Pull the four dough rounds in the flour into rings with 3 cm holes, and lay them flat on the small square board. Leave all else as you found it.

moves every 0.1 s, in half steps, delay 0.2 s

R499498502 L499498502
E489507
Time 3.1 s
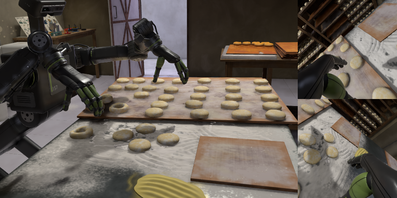C517 R448572463500600500595500470096t515488623i521606624m504606625r487607622l472604602e374569435 L517570531500600500405501531096t515512623i521394624m504394625r487393622l472396602e484552610

E465523
E435543
E416556
E418555
E442538
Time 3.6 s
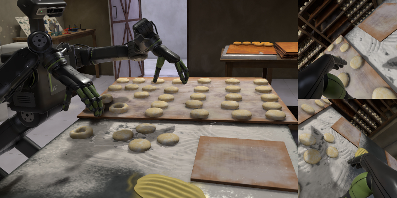C517 R448572463500600500595501470096t515488623i521606624m504606625r487607622l472604602e374569435 L517570531500600500405500531096t515512623i521394624m504394625r487393622l472396602e484552610

hold
hold
hold
hold
hold
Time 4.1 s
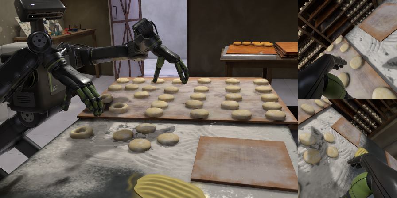C517 R448572463500600500595501470096t515488623i521606624m504606625r487607622l472604602e374569435 L517570531500600500405500531096t515512623i521394624m504394625r487393622l472396602e484552610

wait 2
B503494506
B508481519
B515467534
B520458543
B522454547
